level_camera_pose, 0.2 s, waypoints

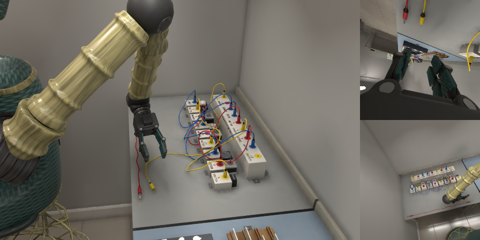R -82 681 937, 31 46 -83, 94 0 35, 50. Base. Camera 810, 0 51 86, 100 -1 0
R480670484531546417594500535050 B500500500

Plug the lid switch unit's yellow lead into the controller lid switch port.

R475685481534539414593500536050 B501500500
